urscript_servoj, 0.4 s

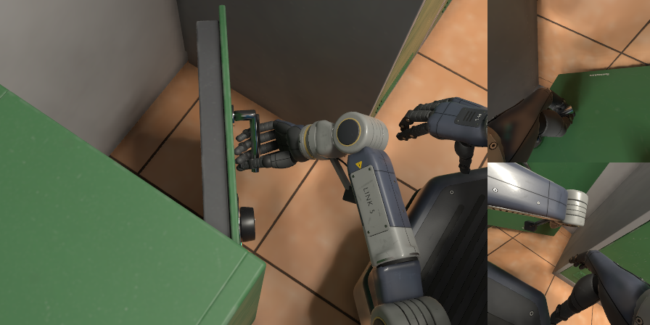R joints -6 -34 -26 140 -29 -73 23, 272 -117 297, 0 0 -100, 100 0 0, 96, tips 15 -12 123, 21 106 124, 4 106 125, -13 107 122, -28 104 102. L joints -22 22 -24 71 -36 -73 -61, 540 64 226, 65 72 -24, -28 52 81, 0, tips 17 -53 119, 22 -59 127, 5 -46 123, -12 -45 121, -31 -57 110. Torso joints 14. Camera 333 372 1187, 20 -30 -93, -83 -56 0
servoj([-0.0998, -0.6012, -0.4547, 2.4373, -0.5130, -1.2765, 0.4017]) # right
rq_move(0) # right
set_thumb([0.015, -0.012, 0.123]) # right
set_index([0.021, 0.106, 0.124]) # right
set_middle([0.004, 0.106, 0.125]) # right
set_ring([-0.013, 0.107, 0.122]) # right
set_little([-0.028, 0.104, 0.102]) # right
servoj([-0.3823, 0.3885, -0.4250, 1.2402, -0.6206, -1.2760, -1.0599]) # left
rq_move(255) # left
set_thumb([0.017, -0.053, 0.119]) # left
set_index([0.022, -0.059, 0.127]) # left
set_middle([0.005, -0.046, 0.123]) # left
set_ring([-0.012, -0.045, 0.121]) # left
set_little([-0.031, -0.057, 0.110]) # left
set_torso([0.014])

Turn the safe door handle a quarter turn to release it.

servoj([-0.1014, -0.6062, -0.4532, 2.4363, -0.5150, -1.2694, 0.4038]) # right
servoj([-0.3878, 0.4518, -0.4430, 1.2581, -0.5924, -1.4781, -1.3336]) # left
rq_move(254) # left
set_thumb([0.019, -0.073, 0.107]) # left
set_index([0.019, -0.032, 0.116]) # left
set_middle([0.005, -0.043, 0.121]) # left
set_ring([-0.011, -0.043, 0.120]) # left
set_little([-0.027, -0.052, 0.109]) # left
set_torso([0.015])
